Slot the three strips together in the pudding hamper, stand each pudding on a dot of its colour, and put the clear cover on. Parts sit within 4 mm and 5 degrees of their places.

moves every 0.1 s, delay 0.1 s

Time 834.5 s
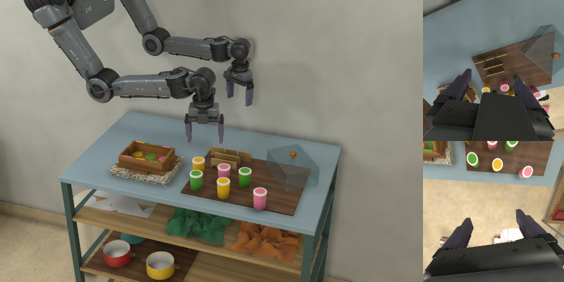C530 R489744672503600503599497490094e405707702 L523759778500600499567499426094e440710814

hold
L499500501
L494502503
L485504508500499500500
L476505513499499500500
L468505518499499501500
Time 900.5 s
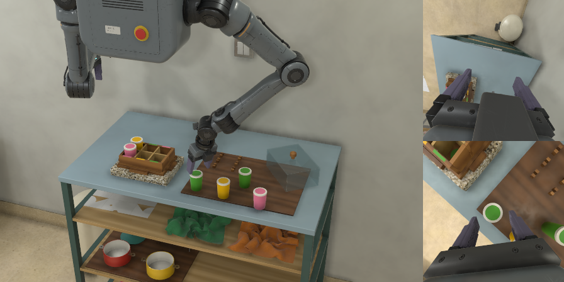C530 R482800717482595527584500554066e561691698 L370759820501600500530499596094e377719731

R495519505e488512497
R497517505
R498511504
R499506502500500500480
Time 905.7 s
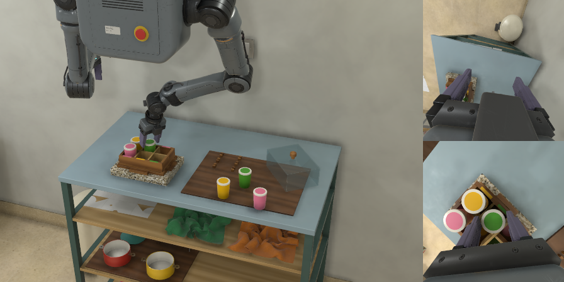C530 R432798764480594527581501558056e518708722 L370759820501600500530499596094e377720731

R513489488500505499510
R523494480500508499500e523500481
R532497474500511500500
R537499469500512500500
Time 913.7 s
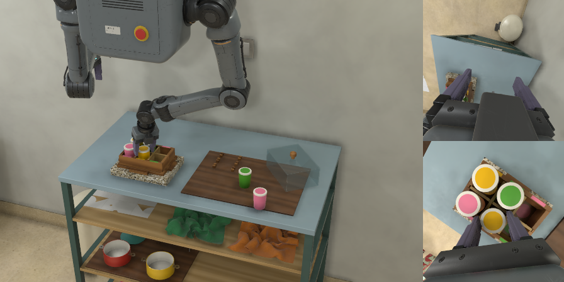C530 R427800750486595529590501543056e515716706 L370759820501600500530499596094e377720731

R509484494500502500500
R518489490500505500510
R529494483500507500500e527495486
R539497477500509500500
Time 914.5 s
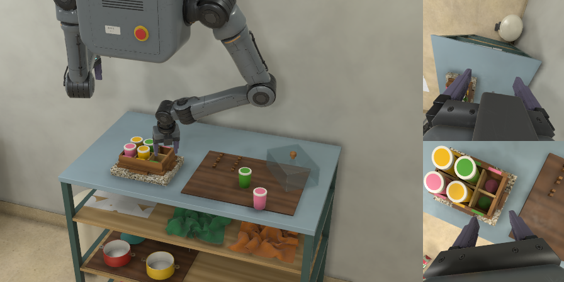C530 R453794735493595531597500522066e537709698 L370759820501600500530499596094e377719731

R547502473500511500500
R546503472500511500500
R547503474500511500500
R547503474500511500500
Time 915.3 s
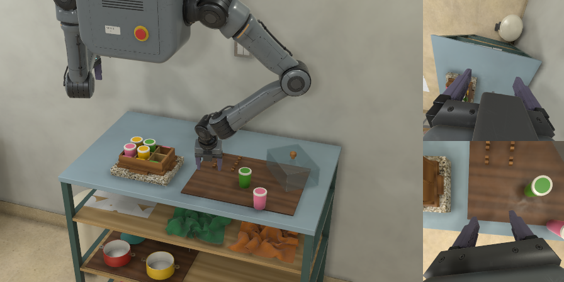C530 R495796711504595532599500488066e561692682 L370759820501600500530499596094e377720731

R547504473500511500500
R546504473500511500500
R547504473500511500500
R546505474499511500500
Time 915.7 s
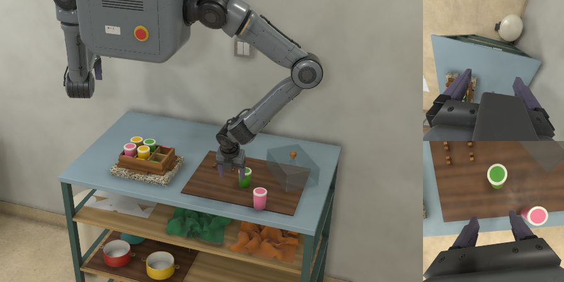C530 R516798699509595531596501470066e568682672 L370759820501600500530499596094e377720731

R543504476499510499500
R537503479500509499500
R527503484500507500500
R519502489500504500500
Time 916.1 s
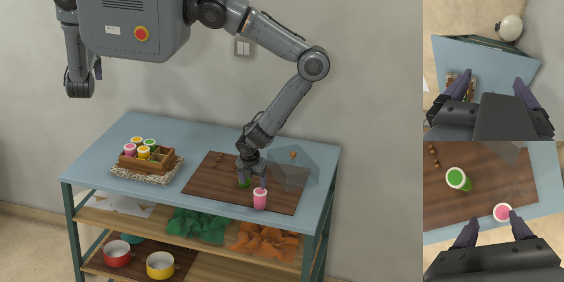C530 R534799688514595528590500457066e572673666 L370759820501600500530499596094e377720731

R510501495500502500500
hold
hold
hold
R500509503
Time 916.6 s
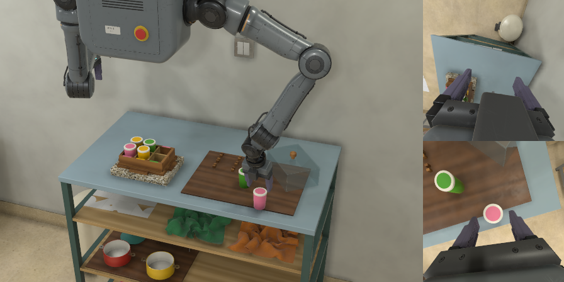C530 R538800687514595528589500454066e573671665 L370759820501600500530499596094e377720731

R501518505
R502520506
R503517505e495512509
R502511503
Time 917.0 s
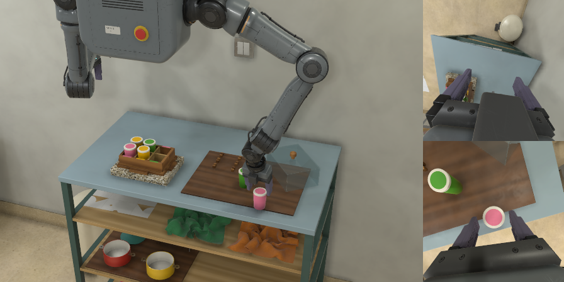C530 R538806688514595528589500454066e571675667 L370759820501600500530499596094e377720731

R501506503500500500480
hold
R500502500
hold
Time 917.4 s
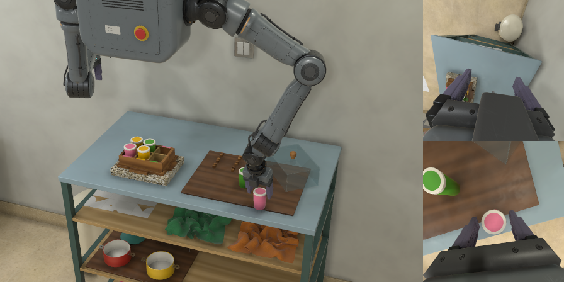C530 R539809689514595528589500454066e570678669 L370759820501600500530499595094e377719731

hold
R500500500
hold
hold
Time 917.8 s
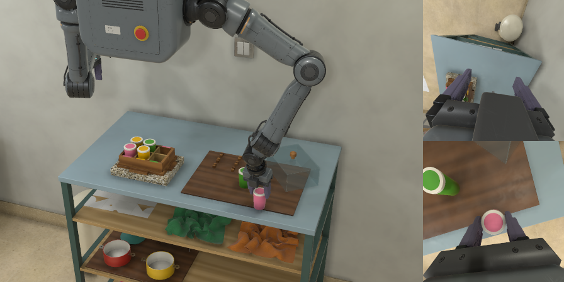C530 R539810689514595528589500454048e570678669 L370759820501600500530499596094e377719731

hold
R499493501500499500500
R497485503500498500500
R490483509500496500500
R479484516500493500500
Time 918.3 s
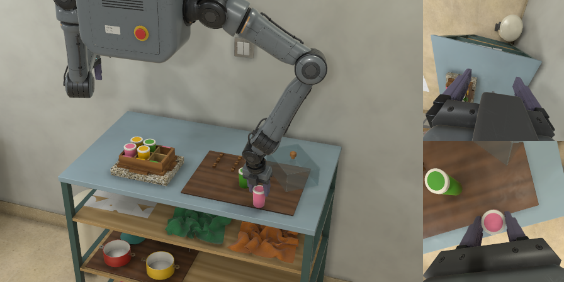C530 R538807690514595528590500455048e571676668 L370759820501600500530499596094e377719731

R468485524500490500500
R462485529500488500500
R459486532500487500500
R458487533501487500500e495514518
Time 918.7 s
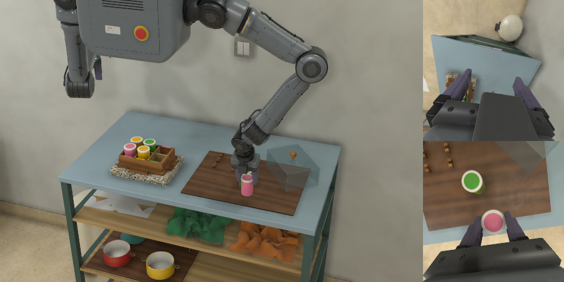C530 R525800700510595529595500469048e571676671 L370759820501600500530499596094e377719731

R458488532501487500500
R458489531500488500500
R458489532500488500500
R458490532500487501500
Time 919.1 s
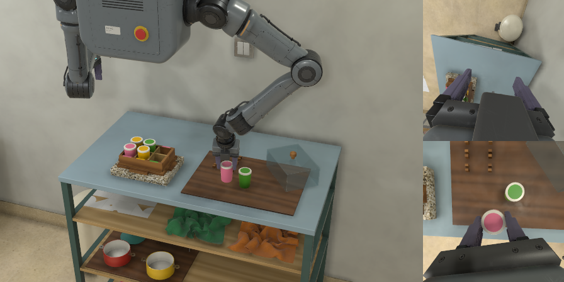C530 R507794714504595531599500488048e568683679 L370759820501600500530499595094e377720731

R459490532500487501500
R459490531500487500500
R457491532500487500500
R457492532500487500500
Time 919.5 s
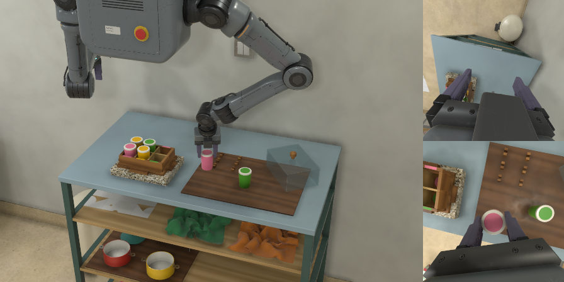C530 R488790728497595532600500508048e563690689 L370759820501600500530499595094e377720731

R458492532500488500500
R458492532500488500500
R458493531500487500500
R459495531499487500500
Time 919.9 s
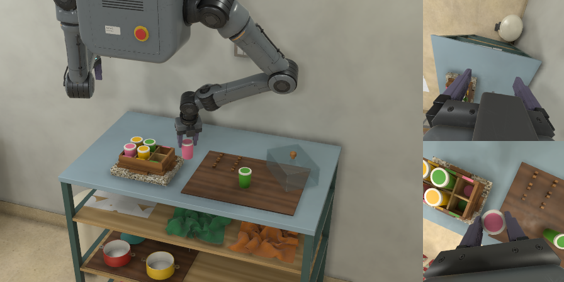C530 R469787742491595531596500528048e552699700 L370759820501600500530499595094e377720731

R460496529499488500500
R463498526500489501500
R471501521500491501500
R481504515500494500500
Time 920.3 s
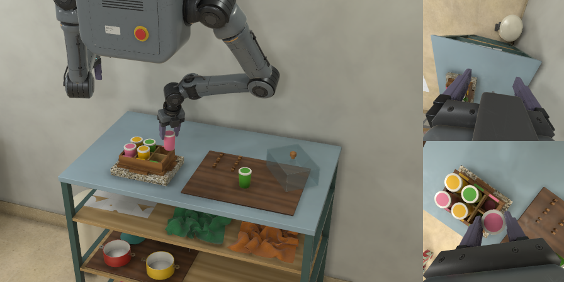C530 R451785755486595528589500545048e537706709 L370759820501600500530499596094e377720731

R490509507500496500500
R497512502
R500508500
hold
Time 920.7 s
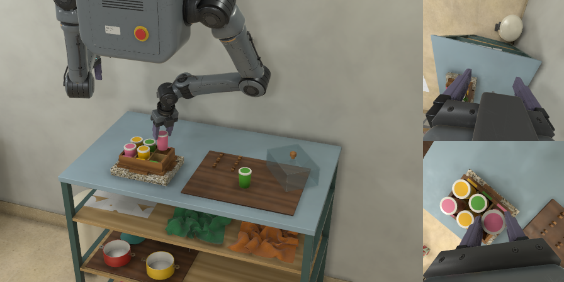C530 R445789759484595527586500551048e532707713 L370759820501600500530499595094e377720731

hold
R501500500
R501501500
R500505500
R500510500
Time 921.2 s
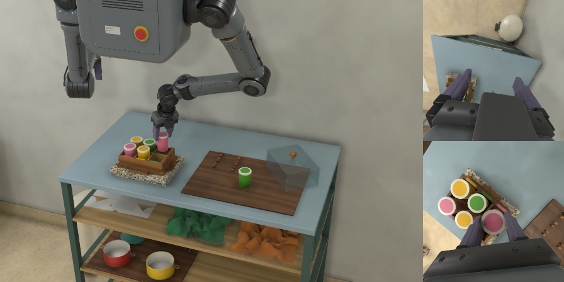C530 R445790759484595527586500551048e532707714 L370759820501600500530499596094e377720731

R500515500
R500518500
R500517500
R500514500
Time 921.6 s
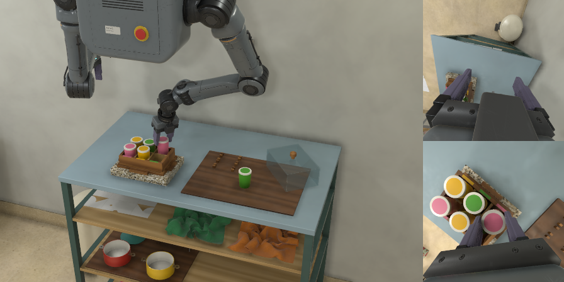C530 R445796759484595527586500551048e530708715 L370759820501600500530499596094e377720731

R500510500
R500506500500500500508
hold
R500501500
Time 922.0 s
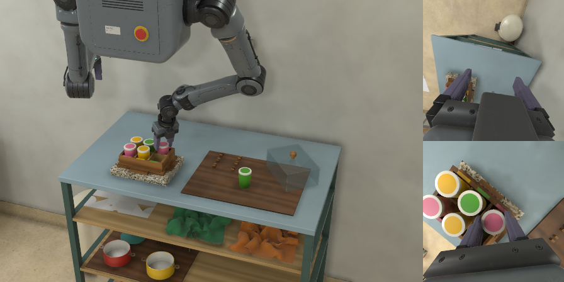C530 R445801759484595527586500551048e529708716 L370759820501600500530499595094e377720731

hold
hold
hold
hold
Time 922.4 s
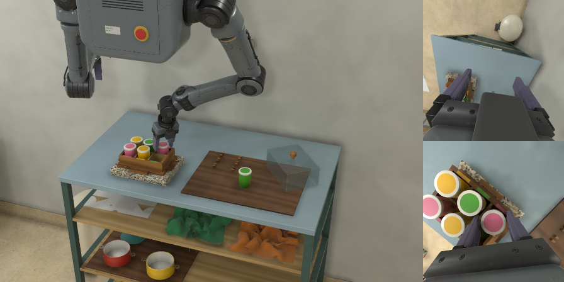C530 R445801759484595527586500551056e529708716 L370759820501600500530499596094e377720731

hold
R501490499
R503482497
R509484494500503499500
R517489490500507499510
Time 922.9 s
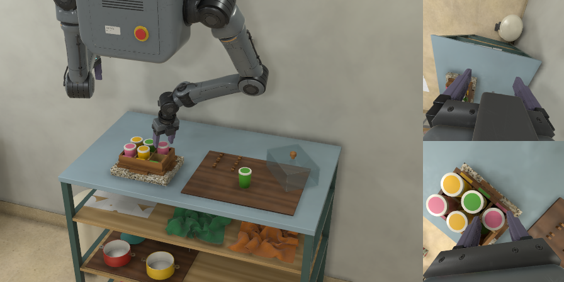C530 R447796759484595527587500550056e531707715 L370759820501600500530499596094e377720731

R529493485500510500500
R541497481500512500500
R547500478500514500500e534487473
R547502477500515500500
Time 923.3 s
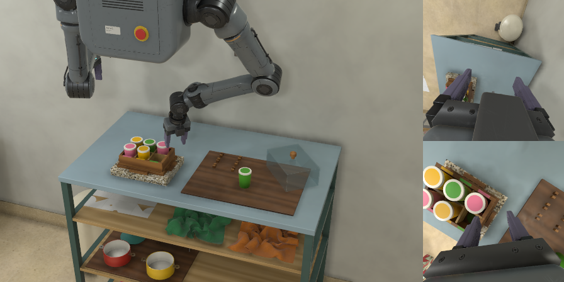C530 R461793751489595529594500535064e541704708 L370759820501600500530499595094e377720731

R547503476500515500500
R548504477500515500500
R549505477500515500500
R548505477500515500500
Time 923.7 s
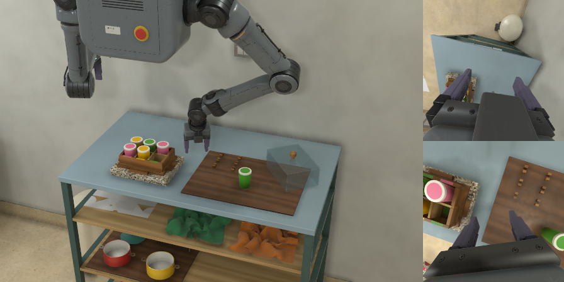C530 R482795741496595531599500512066e555697696 L370759820501600500530499596094e377720731

R547504477500515500500
R548505477500515500500
R548506477500515500500
R548506477500515499500
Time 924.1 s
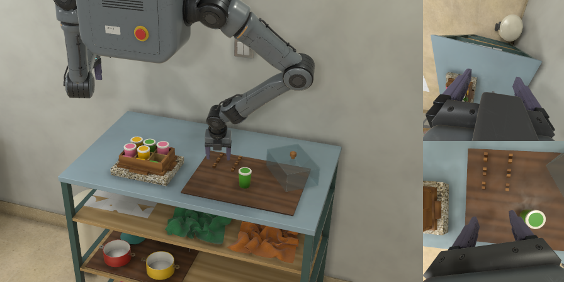C530 R504797731503595531599501489066e565688685 L370759820501600500530499596094e377720731

R543506479500513499500
R537505482500511500500
R528504487500509500500
R519502491500506500500
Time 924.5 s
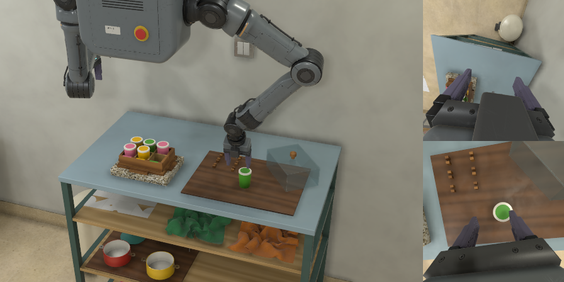C530 R522799722509595529595500470066e570681677 L370759820501600500530499596094e377720731

R509501496500503500500
hold
hold
hold
R501510502
